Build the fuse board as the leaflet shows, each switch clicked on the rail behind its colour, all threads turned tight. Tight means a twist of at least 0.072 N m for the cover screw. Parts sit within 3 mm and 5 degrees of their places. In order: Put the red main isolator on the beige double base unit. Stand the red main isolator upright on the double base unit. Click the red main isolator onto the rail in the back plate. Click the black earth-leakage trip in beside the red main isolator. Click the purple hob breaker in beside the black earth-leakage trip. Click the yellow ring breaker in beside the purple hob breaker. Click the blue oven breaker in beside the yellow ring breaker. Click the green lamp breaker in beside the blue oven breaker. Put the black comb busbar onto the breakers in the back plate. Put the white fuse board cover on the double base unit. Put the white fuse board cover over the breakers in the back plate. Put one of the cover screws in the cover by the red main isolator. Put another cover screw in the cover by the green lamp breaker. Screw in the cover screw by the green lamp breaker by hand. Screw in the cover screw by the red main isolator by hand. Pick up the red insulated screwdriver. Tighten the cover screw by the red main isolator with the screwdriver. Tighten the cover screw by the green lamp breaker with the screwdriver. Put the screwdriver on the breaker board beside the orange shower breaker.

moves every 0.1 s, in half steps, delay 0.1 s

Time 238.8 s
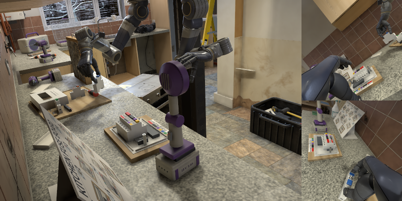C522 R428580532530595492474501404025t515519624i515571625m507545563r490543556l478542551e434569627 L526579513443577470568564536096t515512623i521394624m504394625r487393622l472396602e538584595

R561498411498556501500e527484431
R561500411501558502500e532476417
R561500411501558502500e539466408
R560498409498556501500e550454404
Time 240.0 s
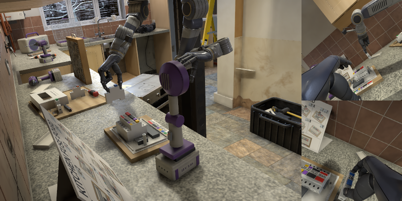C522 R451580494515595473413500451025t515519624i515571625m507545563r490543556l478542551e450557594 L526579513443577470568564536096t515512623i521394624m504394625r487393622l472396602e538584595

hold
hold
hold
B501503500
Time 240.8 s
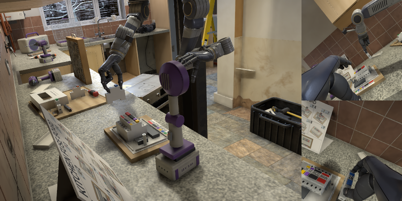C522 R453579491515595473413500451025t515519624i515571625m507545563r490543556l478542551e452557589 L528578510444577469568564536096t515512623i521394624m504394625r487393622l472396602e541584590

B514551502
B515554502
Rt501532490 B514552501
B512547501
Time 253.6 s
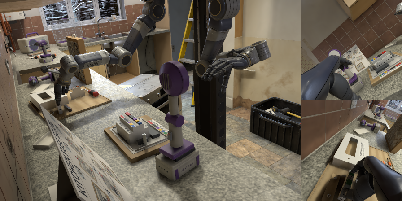C522 R367607548473595485451499587025t515517624i515571625m506544573r490540565l479539558e453567585 L550579471444577469567564537096t515512623i521394624m504394625r487393622l472396602e562585552

Rm500500497r500500497l501500498
Rm500500497l500500498
Ri505470489m500500497r500500497l500500498
R503492501
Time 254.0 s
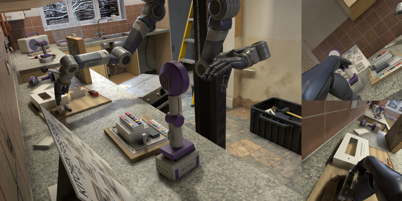C522 R367607548473595485451499587024t515518624i514571625m506544569r490540561l479540555e453567585 L550579471444577469567564537096t515512623i521394624m504394625r487393622l472396602e562585552

R503466501m500500497r500501497l500501498
R500436500
R501420502
R504418500m500501498r499501499l500501499
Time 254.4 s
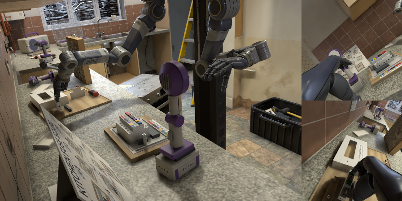C522 R367600548473595485451499587024t515518624i514571625m506544565r490541557l479540552e452565584 L550579471444577469567564537096t515512623i521394624m504394625r487393622l472396602e562585552

R512416492500496500500
R523422480500490500500e486482497
R548450460500480500500r500501499l500501499
R571480440500472500500
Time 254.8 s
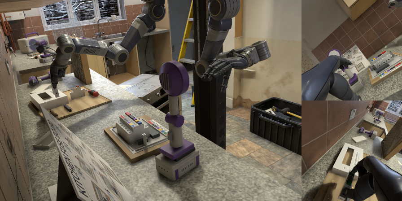C522 R369582546473595484448499585025t515518624i514571625m506545563r490542557l478541552e449562584 L550579471444577469567564537096t515512623i521394624m504394625r487393622l472396602e562584552

R583496430500468500500
R582498428500468500500
R582500428500468500500
R580500429500466500500
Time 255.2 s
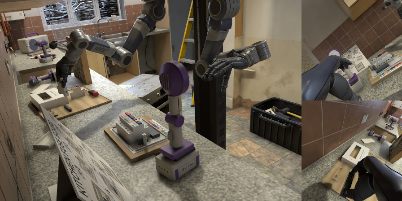C522 R386580531477595478430499571025t515518624i514571625m506545563r490542556l478542551e454567582 L551579471444577469567564537096t515512623i521394624m504394625r487393622l472396602e561584552

R581500431500466500500e517508489
R581498431500466500500
R579498430499468498500
R580498429499468498500
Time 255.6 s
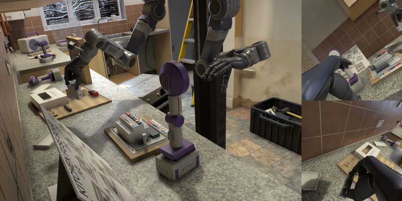C522 R404580514483595474414499550025t515518624i514571625m506545563r490542556l478542551e459569579 L550579471444577469567564537096t515512623i521394624m504394625r487393622l472396602e561584553

R580498429500466500500
R580498429500466500500t502532490r500501500
R579500430500468500500e509494473
R580500432500468500500e506490472
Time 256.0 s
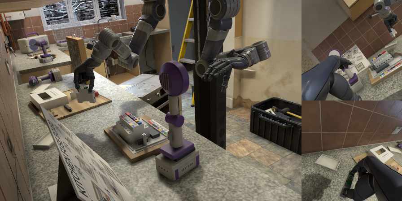C522 R422580498491595471404499527025t515518624i514571625m506545563r490542556l478542551e463570574 L551579471444577469567564537096t515512623i521394624m504394625r487393622l472396602e561584553

R579498430500466500500
R580496429499466498500
R581498431499468498500
R579498430500468500500
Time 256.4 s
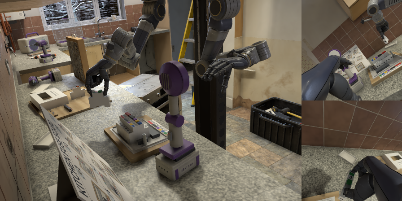C522 R437580484497595470400499505024t514519624i514571625m506545563r490543556l478542551e466567567 L551579471444577469567564537096t515512623i521394624m504394625r487393622l472396602e562585552

R579498430500466500500
R579496430498466501500e515476464
R579498430497468499500e517474463
R579498430499468498500e522472460
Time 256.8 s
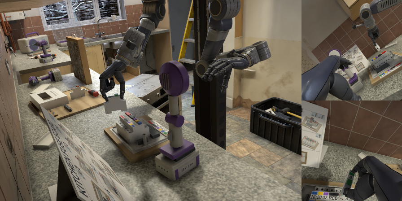C522 R458580465506595471403499476024t514519624i514571625m506545563r490543556l478542551e470563559 L551579471444577469567564537096t515512623i521394624m504394625r487393622l472396602e562584552

R579498430499466498500e525470458
R574496433498468501500e526470462
R544496462498482501500
R513498491
